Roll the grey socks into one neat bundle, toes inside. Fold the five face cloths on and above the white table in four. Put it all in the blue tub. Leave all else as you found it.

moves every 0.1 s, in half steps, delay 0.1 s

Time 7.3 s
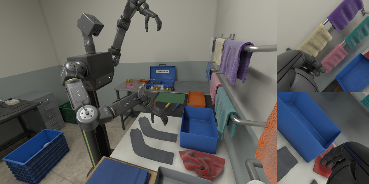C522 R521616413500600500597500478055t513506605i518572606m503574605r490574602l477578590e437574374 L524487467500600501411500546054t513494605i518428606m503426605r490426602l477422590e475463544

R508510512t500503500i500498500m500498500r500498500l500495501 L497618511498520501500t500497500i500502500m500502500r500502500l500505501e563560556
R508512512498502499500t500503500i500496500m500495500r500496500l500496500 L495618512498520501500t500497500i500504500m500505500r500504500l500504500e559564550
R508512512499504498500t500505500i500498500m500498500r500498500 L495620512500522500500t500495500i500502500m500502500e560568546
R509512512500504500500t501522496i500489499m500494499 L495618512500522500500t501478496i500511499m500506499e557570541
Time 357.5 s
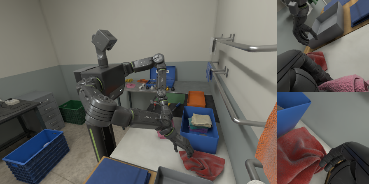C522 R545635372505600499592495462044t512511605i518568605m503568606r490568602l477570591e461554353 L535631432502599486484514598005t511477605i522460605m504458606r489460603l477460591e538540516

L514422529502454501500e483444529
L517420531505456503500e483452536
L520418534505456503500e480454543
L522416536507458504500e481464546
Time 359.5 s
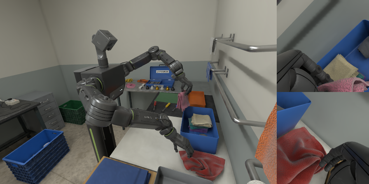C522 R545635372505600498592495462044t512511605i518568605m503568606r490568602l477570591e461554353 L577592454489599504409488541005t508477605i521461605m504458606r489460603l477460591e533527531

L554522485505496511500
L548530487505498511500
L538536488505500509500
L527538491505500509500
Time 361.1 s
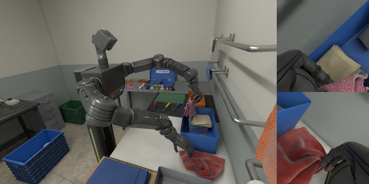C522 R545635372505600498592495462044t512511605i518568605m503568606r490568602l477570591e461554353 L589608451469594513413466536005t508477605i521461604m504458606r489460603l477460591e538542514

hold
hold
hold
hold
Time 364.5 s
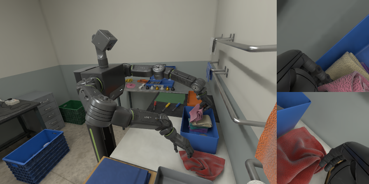C522 R545635372505600499592495462044t512511605i518568605m503568606r490568602l477570591e461554353 L603622444481596522406475523005t508477605i521461604m504458607r489459603l477460591e534557489

L514532498490506478500
L508530500490506478500
L502524501491506482500e508512531
L499520502492504486500
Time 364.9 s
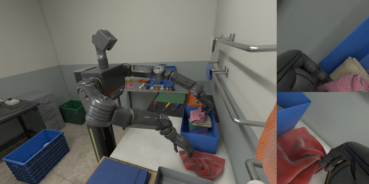C522 R545635372505600499592495462044t512511605i518568605m503568606r490568602l477570591e461554353 L607627443492598518404488527005t508477605i521461605m504457607r489459604l477460591e535559492

hold
L499504502497502495500
Lt506475492
hold
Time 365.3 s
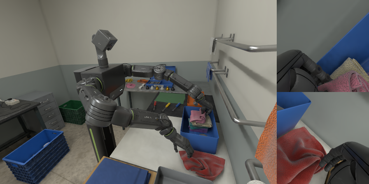C522 R545635372505600498592495462044t512511605i518568605m503568606r490568602l477570591e461554353 L608630443499599515404494529005t508476605i521461605m504457607r489459604l477460591e536560495

Li495510495
hold
hold
Li498512494
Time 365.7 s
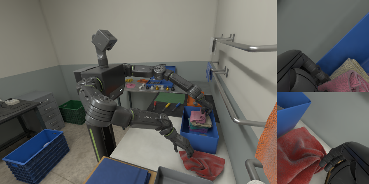C522 R545635372505600499592495462044t512511605i518568605m503568606r490568602l477570591e461554353 L608630443499599515405495529005t508476605i518459605m504457607r489459604l477460591e536560496

L495498503
hold
hold
Li497512495
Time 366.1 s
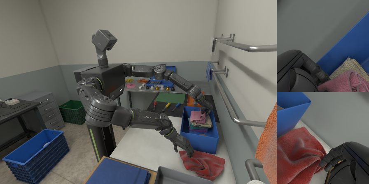C522 R545635372505600499592495462044t512511605i518568605m503568606r490568602l477570591e461554353 L607630443499599515405495529005t508476605i519459605m504457607r489459604l477460591e536560496

hold
hold
hold
L499496502499498498500
L501496502498496499500
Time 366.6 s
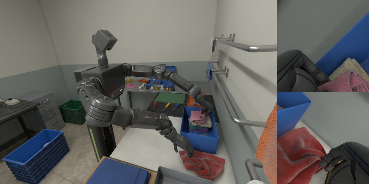C522 R545635372505600498592495462044t512511605i518568605m503568606r490568602l477570591e461554353 L607630443499599515405495529005t508476605i518460605m504457607r489459604l477460591e536560496

L502494499497494497500
L506492498495492495500e498518494
L508492498495492495500e496516493
L508492500495490495500
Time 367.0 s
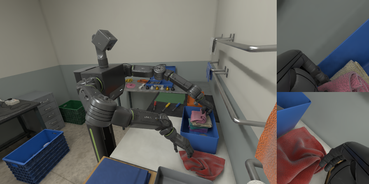C522 R545635372505600498592495462044t512511605i518568605m503568606r490568602l477570591e461554353 L608629442500599513404497526005t507476605i518460605m504457607r489459604l477460591e536560496

L506492500497492495500
L504492501497494497500
L502494501497496497500
hold
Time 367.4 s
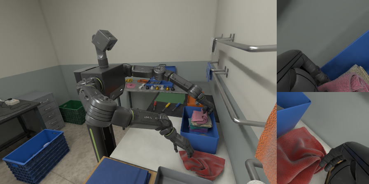C522 R545635372505600498592495462044t512511605i518568605m503568606r490568602l477570591e461554353 L610629442502599511403499522005t507476605i518460605m504457607r489459604l477460591e536561495

hold
L497498503
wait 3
L495498503499502498500t507477493i498510496m499508496r501502499l500499501
L493498504498502494500t506487496i499500499m499499497r500494500l498493502
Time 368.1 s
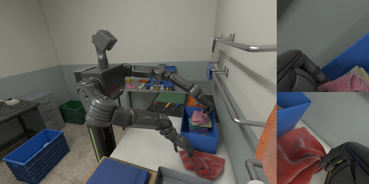C522 R545635372505600498592495462044t512511605i518568605m503568606r490568602l477570591e461554353 L610628442502599510402500522005t507476605i518460605m504457607r489459604l477460591e536561495

L493498504498504492500t506501499i500485501m499488500r499485500l498483501
L493498504495504491500t506508500i501481501m500479500r500483499l500478500
L493496504495504491500t505510500i501480499m501483498r501487499l501484499
L493496504495504491500i500487499r501492499
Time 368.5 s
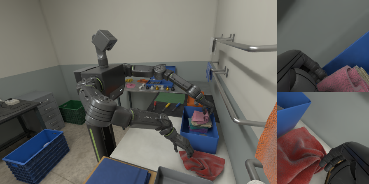C522 R545635372505600499592495462044t512511605i518568605m503568606r490568602l477570591e461554353 L610628442506599509403504523018t511477604i518448606m503446607r488447604l475445593e537560497

L495496503496504493500t500503500i500495499m500498498r501494499l501496499
L495496503496504493500
L495494503496502493500i500502500
L495492503494502493500
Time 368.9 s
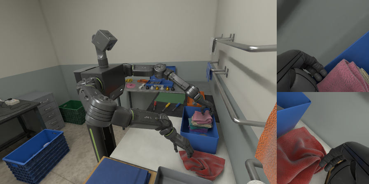C522 R545635372505600499592495462044t512511605i518568605m503568606r490568602l477570591e461554353 L610628442511599507404509525035t513485604i518436605m503437605r490437602l477435592e538558500

L497488503494502491500
L497484503494504493500
L497480503494504493500
L497478503494502493500
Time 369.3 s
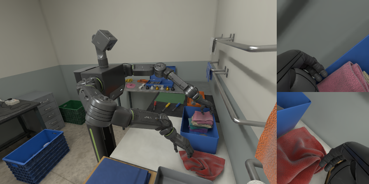C522 R545635372505600499592495462044t512511605i518568605m503568606r490568602l477570591e461554353 L609627442515599503405514526034t512484605i518438605m503437605r490437602l477435592e538557503

hold
L499490502
hold
hold
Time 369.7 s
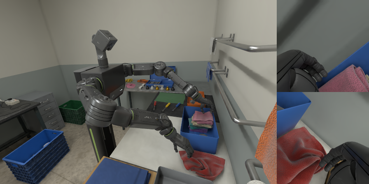C522 R545635372505600498592495462044t512511605i518568605m503568606r490568602l477570591e461554353 L609624442518598501405517527034t512484605i518438605m503437605r490436602l477435592e539555505

hold
R499500504 L497494503498502501500t500503500i500496500m500497500r500497500l500497500
R503500510500502500500 L495490503t500505500i500495500m500495500r500495500l500495500
R506502515 L491482505498504501500t500504500r500496500l500496500
R512506520500504500500 L486478508496506501500
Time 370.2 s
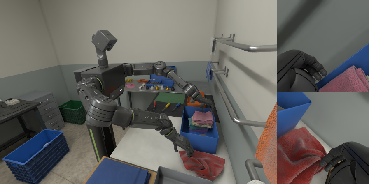C522 R545635373505600498592495462044t512511605i518568605m503568606r490568602l477570591e461555353 L609623442518598500405517527041t512488605i518434605m503433605r490433602l477431592e539555506

R513508524501504502500 L480474510496508501500
R515510525501506502500 L476474513494508502500
R516510527 L473472514494508502500e500474537
R516512527500506500500 L467476515494510502500e501474535
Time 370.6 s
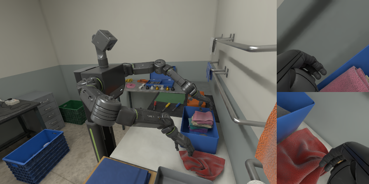C522 R547636376504600499591496459044t512511605i518568605m503568606r490568602l477570591e465556355 L607619443517598497406517531043t512489605i518433605m503432605r490432602l477430592e539552511

R516514527501506502500 L461478517496514501500
R515514525501506502500 L457482518499516502500
R515516525501508502500 L449484520499520502500
R515518525501508502500 L441486520501524504500
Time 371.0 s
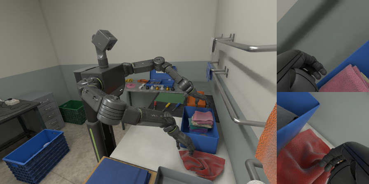C522 R550639380503600499590497456044t512511605i518568605m503568606r490568602l477570591e469558358 L601616445516598494409518537043t512489605i518433605m503432605r490432602l477430592e539547518

R516520527501508502500 L432486523501526504500
R515520525501508502500e533514530 L425486522501528504500
R514520523502508501500 L419490524501528504500
R512520522502508501500 L419490522501528504500
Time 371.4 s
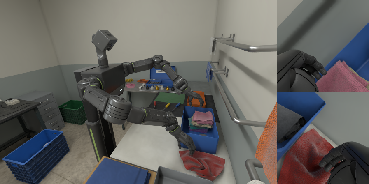C522 R553642384501600499588499452044t512511605i518568605m503568606r490568602l477570591e473560362 L590614449514599492415516550043t512489605i518433605m503432605r490432602l477430592e538544527

R509520516501508502500 L419494522503530503500
R508518514501508502500 L422496519503530503500
R505518509 L428498517503530503500e487502545
R504518507 L429502515503530503500
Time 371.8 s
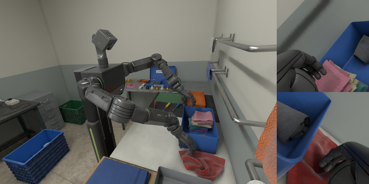C522 R555646387500600500586500448044t512511605i518568605m503568606r490568602l477570591e477563366 L578613452511599491424514563043t512489605i518433605m503432605r490432602l477430592e536543537

R503516505500502500500 L433504514503532503500
R502516506 L432508510503532503500
R502516506 L434512509503532503500
R502516506 L434516508505532503500
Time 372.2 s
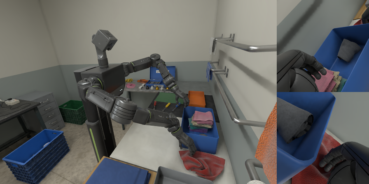C522 R556648388500600500585500447044t512511605i518568605m503568606r490568602l477570591e478565368 L567614454508599491436512576043t512489605i518433605m503432605r490432602l477430592e534543543

R501516504500502500500 L436518507505532503500e495508514
R501514502 L437520505503530505500e497510511
R499512502 L441522503503528505500e498510509
R499512502 L447520502503528503500e500514506
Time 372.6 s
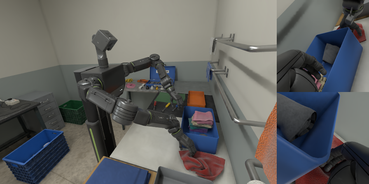C522 R556651388500600500585501447044t512511605i518568605m503568606r490568602l477570591e479567369 L557617455505600492450509586043t512489605i518433605m503432605r490432602l477430592e533544546

R499510502 L455518502502522501500e501516502
R498508501 L465514501502518501500e501516504
L477510500
L487504499
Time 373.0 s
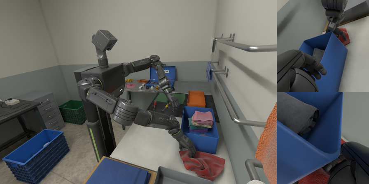C522 R556653389499600500585501447044t512511605i518568605m503568606r490568602l477570591e480568370 L551620455503600493460507592043t512489605i518433605m503432605r490432602l477430592e533546547

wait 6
L498500499
hold
hold
L498498499
hold
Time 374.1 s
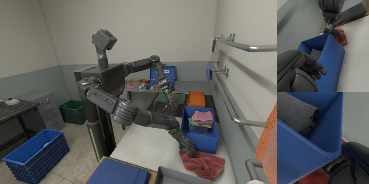C522 R556653389500600500585500447044t512511605i518568605m503568606r490568602l477570591e480568370 L550621455503600493462507592043t512489605i518433605m503432605r490432602l477430592e533547547

hold
R498500501
R498504501
R496508501
R496512501
R496514501
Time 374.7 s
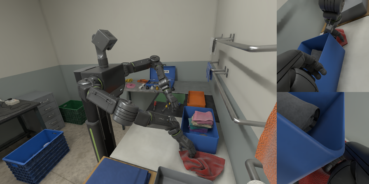C522 R556654389500600500585500447044t512511605i518568605m503568606r490568602l477570591e480569370 L550621455503600493462507592043t512489605i518433605m503432605r490432602l477430592e533547547

R498514501
R498512499
R498508499
hold
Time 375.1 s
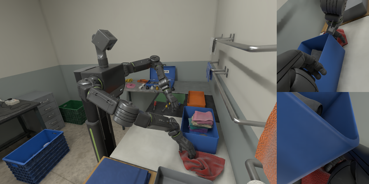C522 R556656389500600500585501447044t513511605i518568605m503568606r490568602l477570591e480571371 L550621455503600493462507592043t512489605i518433605m503432605r490432602l477430592e533547547

hold
R498502501t500504500i500497500m500497500r500497500l500496500
Rt500506500i500495500m500495500r500495500l500494500
Ri500495500m500495500r500495500l500494500
Rt500505500i500495500m500495500r500495500l500494500
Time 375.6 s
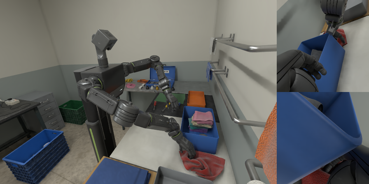C522 R556657389500600500585500447038t512514605i518565605m504565605r490564602l477565591e480571371 L550621455503600493462507592043t512489605i518433605m503432605r490432602l477430592e533547547

Rt500504500i500494500m500495500r500495500l500494500
Rt500504500m500495500r500495500l500495500
Rt500504500i500494500m500495500r500495500l500495500
Rt500505500i500494500m500495500r500495500l500495500
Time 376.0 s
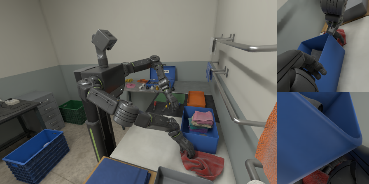C522 R556657389500600500585500447028t512518605i518559606m504559605r490558602l477559591e480571371 L550621455503600493462507592043t512489605i518433605m503432605r490432602l477430592e533547547

Rt500505500i500494500m500495500r500495500l500495500
Rt500505500i500494500m500495500r500495500l500495500
Rt500505500i500494500m500495500r500495500l500495500
Rt500505500i500494500m500495500r500495500l500495500
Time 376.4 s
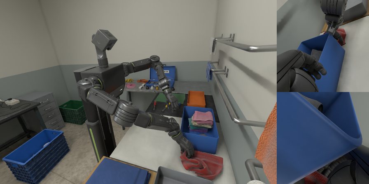C522 R556656389500600500585500447017t512523605i518552606m504553605r490552602l477553592e480571371 L550621455503600493462507592043t512489605i518433605m503432605r490432602l477430592e533547547

Rt500506500i500493500m500495500r500495500l500495500
Rt500506500i500493500m500495500r500495500l500495500
Rt500506500i500493499m500495500r500495500l500495500
Rt500507500i500492498m500495500r500495500l500495500
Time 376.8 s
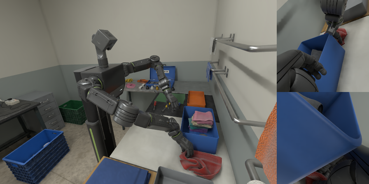C522 R556656389500600500585500447006t512528605i518546606m504547605r489546602l477547592e480571371 L550621455503600493462507592043t512489605i518433605m503432605r490432602l477430592e533547547

Rt500508499m500494500r500494500l500495500
Rt500504499m500494499r500494500l500495500
Ri499497499
Rt501514496i499493497m500496497
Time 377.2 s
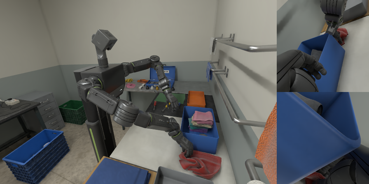C522 R556656389500600500585500447004t512527606i518544606m503544607r489540603l477541592e480571371 L550621455503600493462507592043t512489605i518433605m503432605r490432602l477430592e533547547

Rt502522493i499490496m500495497
Rt503527490i498487494m501494496
Ri498488495
hold
hold
